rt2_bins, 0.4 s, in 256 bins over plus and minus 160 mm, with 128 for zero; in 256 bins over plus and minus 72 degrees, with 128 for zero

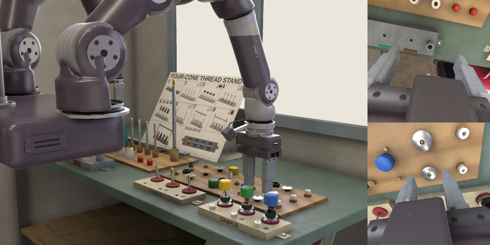R 464 -238 51, 0 0 -100, 0 -100 0, 45. L 396 310 190, 0 0 -100, 0 -100 0, 94. Base. Camera -360 -944 385, 63 75 -17, 76 -64 -1

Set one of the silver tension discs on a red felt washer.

0 127 127 113 128 128 128 133 128 128 128 128 128 128 0 128 128 128
